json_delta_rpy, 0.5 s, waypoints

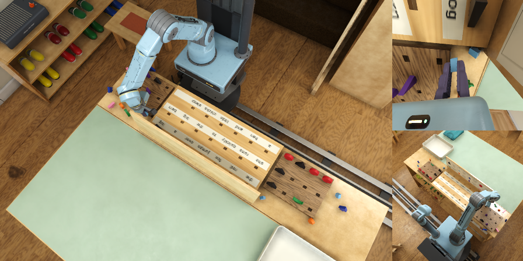R 542 -10 42, -3 16 -99, 96 29 2, 11. Base. Camera 868 611 1342, -28 -26 -93, -56 83 -6

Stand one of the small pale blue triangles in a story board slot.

{"arm": {"position": {"x": -5.6, "y": 127.1, "z": 17.0}, "rotation": {"roll": 1.4, "pitch": -4.1, "yaw": -13.2}, "grip": 0.00}}
